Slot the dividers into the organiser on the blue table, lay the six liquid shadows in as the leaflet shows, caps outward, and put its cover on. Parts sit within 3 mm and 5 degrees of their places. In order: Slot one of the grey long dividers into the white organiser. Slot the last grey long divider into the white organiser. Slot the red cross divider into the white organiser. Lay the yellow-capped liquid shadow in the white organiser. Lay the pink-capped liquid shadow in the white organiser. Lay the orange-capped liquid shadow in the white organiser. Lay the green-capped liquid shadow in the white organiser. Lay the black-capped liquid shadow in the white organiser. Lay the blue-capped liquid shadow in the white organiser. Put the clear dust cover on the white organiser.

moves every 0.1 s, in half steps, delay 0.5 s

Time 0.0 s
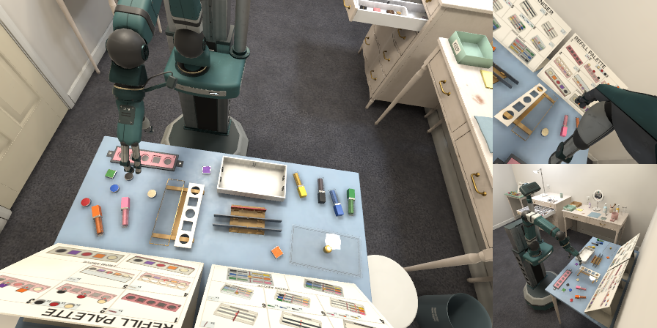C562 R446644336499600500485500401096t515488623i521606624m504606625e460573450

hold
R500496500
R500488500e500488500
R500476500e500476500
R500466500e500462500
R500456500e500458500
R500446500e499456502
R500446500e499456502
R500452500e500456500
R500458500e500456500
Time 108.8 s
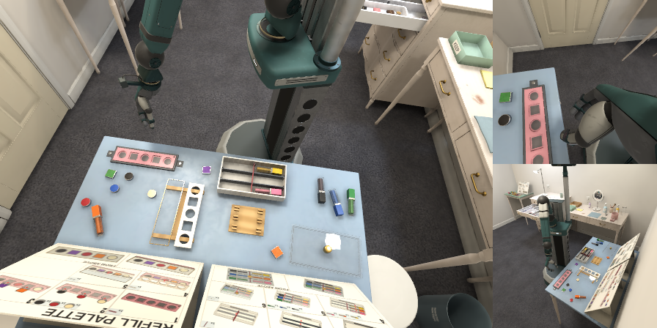C562 R433679379514577438443558558033t515523625i521571626m504571626e487549424

R464498424498470521500
R464498424498470521500
R463498421498470521500
R463498421498472521500
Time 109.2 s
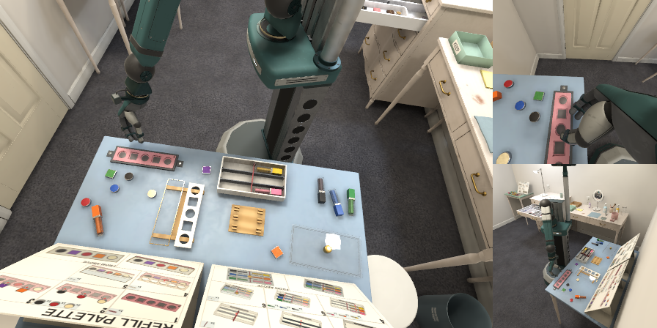C562 R425679364519579441424550542033t515523625i521571626m504571626e485554418

R463498421498472521500
R463498421499472524500
R462498420499472524500
R462498420499474524500
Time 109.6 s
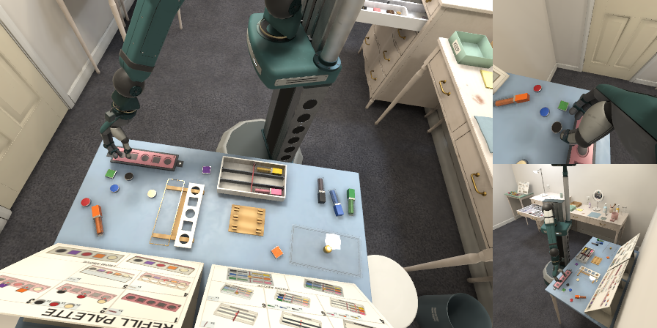C562 R418678349520581445411538524033t515523625i521571626m504571626e482561412

R464498424499476524500
R468498430500478522500
R471498441499482520500
R478498451498484517500
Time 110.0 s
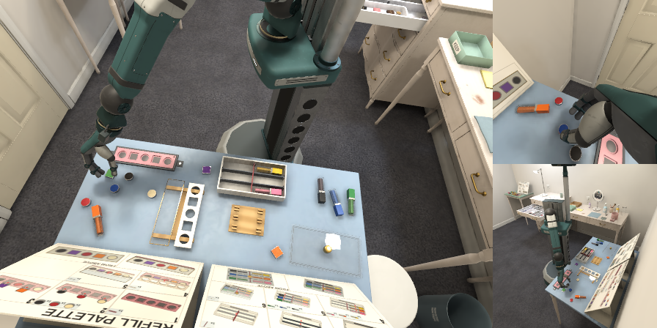C562 R411678335518584449404526507033t515523625i521571626m504571626e480571406

R484500465498490513500
R489500477500494509500
R493500487500496504500
hold
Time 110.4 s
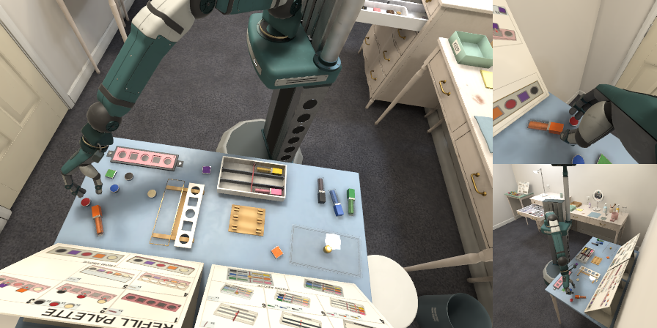C562 R403678319514587452401510489033t515523625i521571626m504571626e479582401

hold
hold
hold
R509524500498500499500t500499500i500501500m500501500
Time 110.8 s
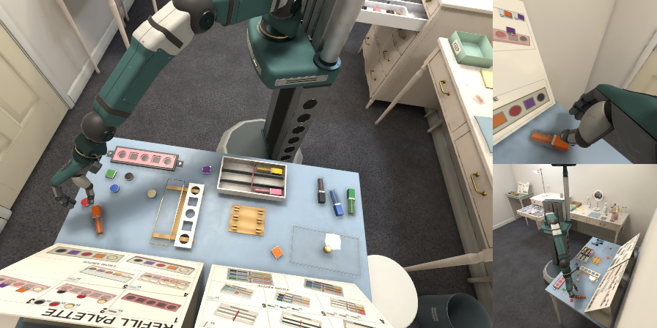C562 R399678311510588453402501481033t515523625i521571626m504571626e478591398

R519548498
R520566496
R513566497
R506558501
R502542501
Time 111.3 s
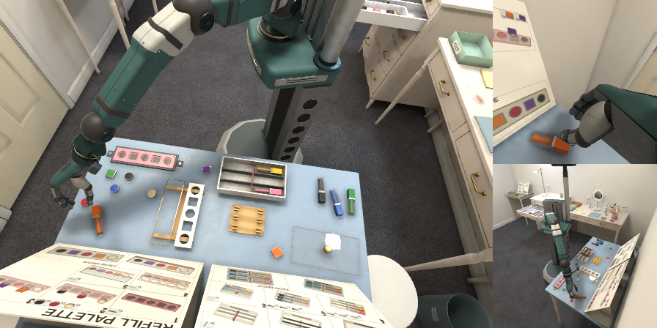C562 R399678311509588453402500480033t515523625i521571626m504571626e478591398

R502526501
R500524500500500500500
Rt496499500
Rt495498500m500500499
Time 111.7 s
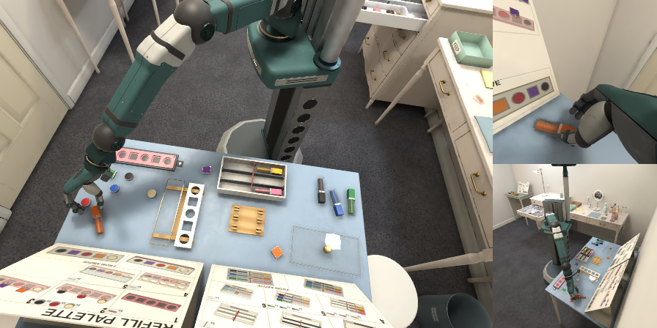C562 R402689310510588453402501480035t515522625i521572626m504572626e478598396

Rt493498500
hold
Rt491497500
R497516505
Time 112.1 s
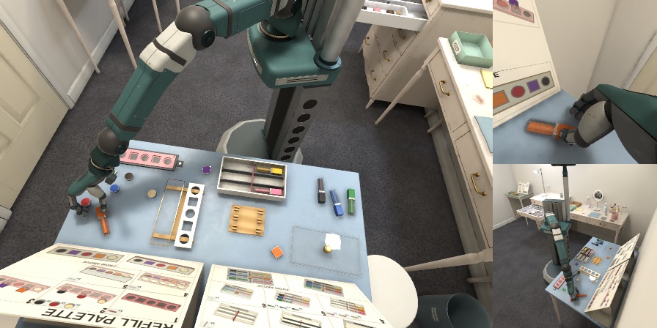C562 R402692310510587452402500480034t519523624i521572626m504572626e478601396

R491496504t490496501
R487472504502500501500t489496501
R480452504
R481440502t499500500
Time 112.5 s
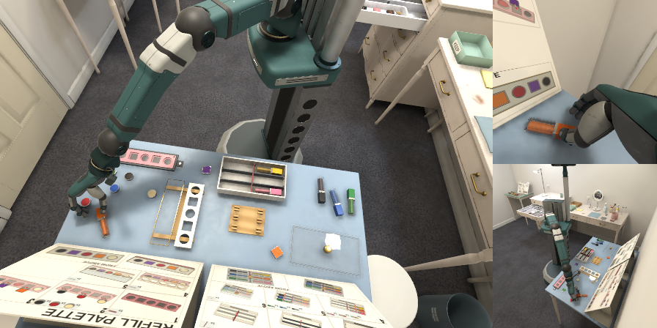C562 R403693309510587452402500480033t519523624i521572626m504572625e478601396

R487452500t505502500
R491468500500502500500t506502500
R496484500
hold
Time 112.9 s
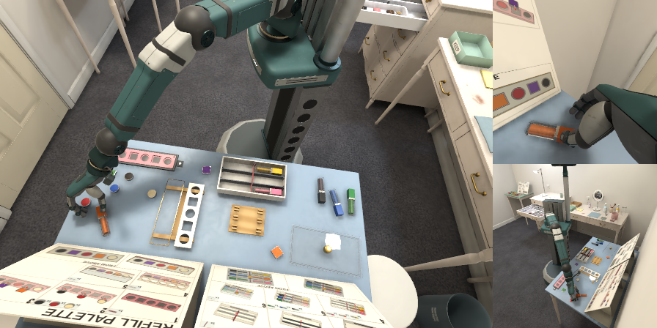C562 R402692309510587452402501480035t514521624i521572626m504572625e478600396

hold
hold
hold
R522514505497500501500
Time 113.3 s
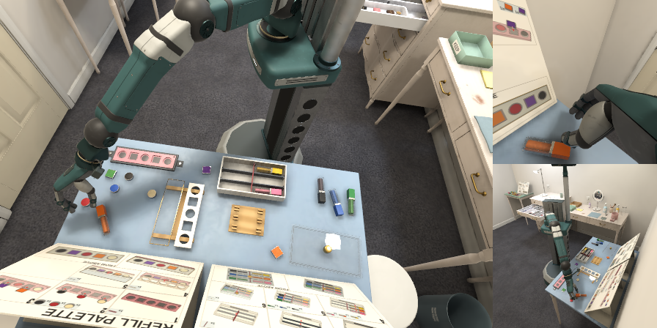C562 R399682310509587452402500481036t512521625i521572626m504572625e477595397

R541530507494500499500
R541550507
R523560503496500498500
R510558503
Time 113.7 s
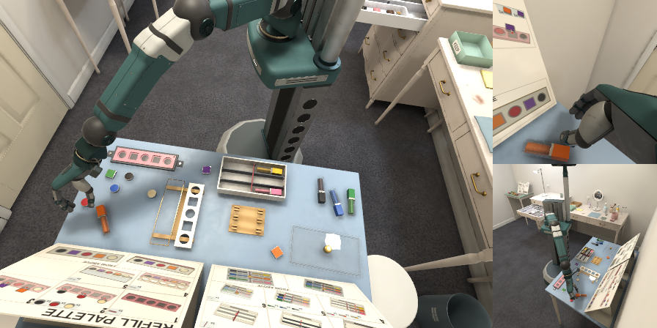C562 R399680310509587452402500481035t515521625i521572626m504572625e477594397

R504544502
R500522500500500500500
R500510500
Rm500501501
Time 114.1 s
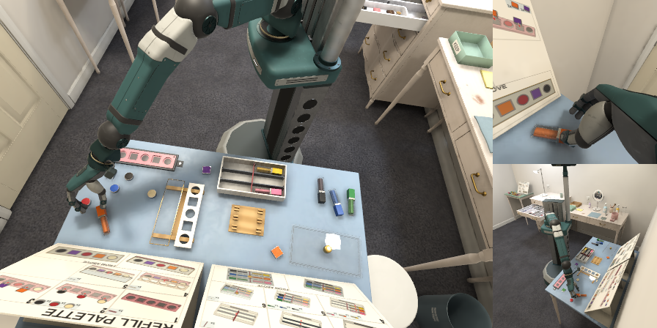C562 R405687311509586450402500481035t515521625i521572626m504572625e479592396

hold
Rt501506500i500494500m500496501
hold
Rt500506500i500494500m500495500
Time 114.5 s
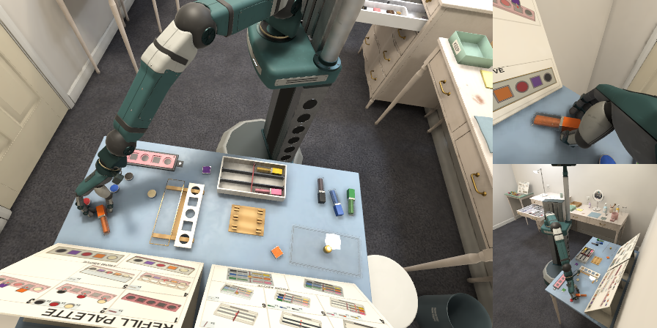C562 R406695311509586449402500482035t515521625i521572626m504571625e478599395

Rt500505500i500494500m500494500
Rt500505500i500494500m500494500
Rt500505500i500493500m500495500
Rt500500499i500493500m500500499
Rt500505498i500497498m500499499
Rt500510497i499496497m500497499
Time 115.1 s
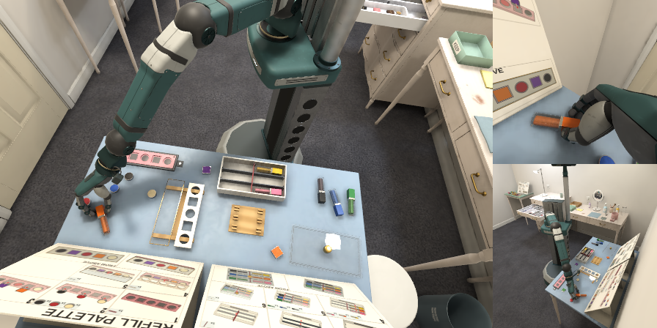C562 R405695311509586449402500482025t515527625i521566626m504568626e478599395

Rt501514496i499494497m500496499
Rt501512497
hold
hold
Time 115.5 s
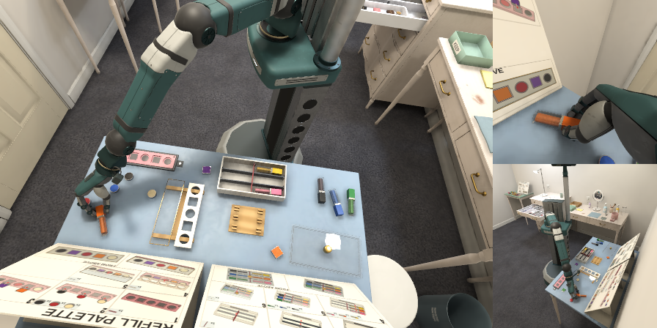C562 R405695311509586449402500482018t515529625i522561626m504564626e478599395

R500474500
R502446501
R513426500505494503500
R530430504513484504500t501507498i500494498m500498499
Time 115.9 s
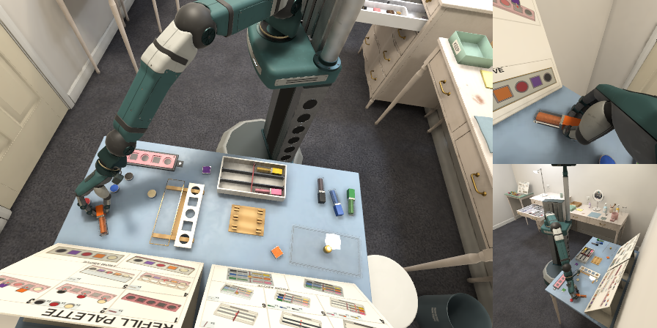C562 R406695311509586449402500482016t515531624i521561625m504564625e478599395

R540448505519478507500
R547468505522474509500t501508498m500497499
R551482505522470509500m500498500
R554486505522470509500
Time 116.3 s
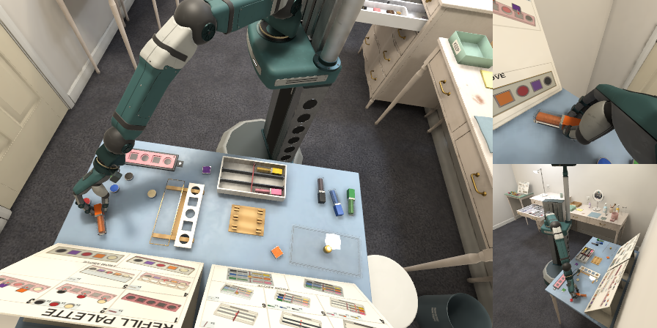C562 R406692311510586449402500482016t515531624i521561625m504564625e479594396

R553488506523470507500
R553488506523470507500
R551486505521468508500
R549488505521468508500
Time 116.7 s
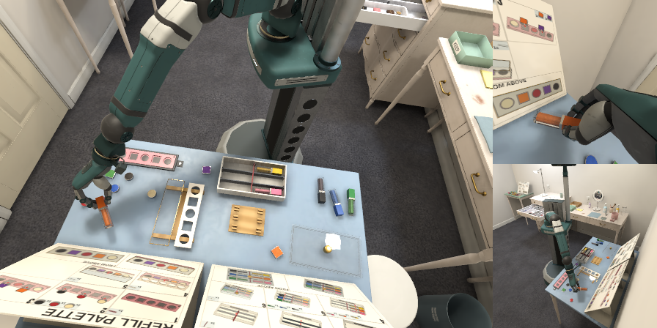C562 R413680312511591461405498468017t515530624i521560625m504564625e482582397

R549488505521468506500m500497499
R549490505521468506500
R548492506520468505500m500498499
R547492505520468505500
